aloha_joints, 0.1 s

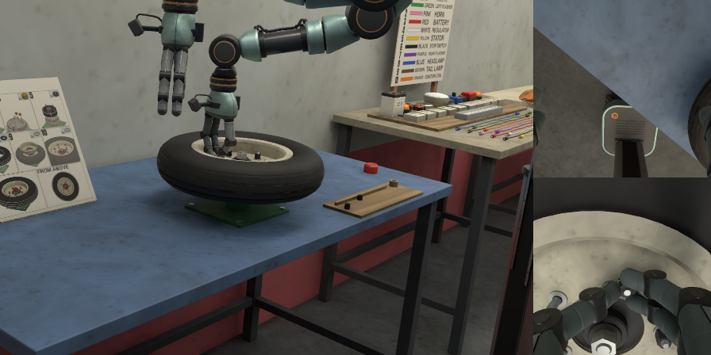R joints 32 2 44 2 -77 50, 571 -254 136, 0 0 -100, 63 -78 0, 1, tips 0 -9 144, 12 7 145, -12 10 146. L joints 49 -15 46 -10 -96 101, 638 91 314, 0 0 -100, 0 -100 0, 126, tips 0 75 145, 12 -74 147, -12 -74 147. Torso joints 939. Base. Camera 507 1303 528, -3 -96 -27, -100 1 9
[0.856, -0.265, 0.803, -0.174, -1.674, 1.756, 1.00, 0.000, 0.075, 0.145, 0.012, -0.074, 0.147, -0.012, -0.074, 0.147, 0.567, 0.030, 0.772, 0.029, -1.338, 0.868, 0.01, 0.000, -0.009, 0.144, 0.012, 0.007, 0.145, -0.012, 0.010, 0.146, 0.939, 0.000, 0.000, 0.000]

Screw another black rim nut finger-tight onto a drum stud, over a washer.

[0.853, -0.266, 0.808, -0.176, -1.676, 1.755, 1.00, 0.000, 0.075, 0.145, 0.012, -0.074, 0.147, -0.012, -0.074, 0.147, 0.568, 0.031, 0.771, 0.031, -1.339, 1.383, 0.00, 0.000, -0.004, 0.142, 0.012, 0.005, 0.144, -0.012, 0.004, 0.144, 0.939, 0.000, 0.000, 0.000]
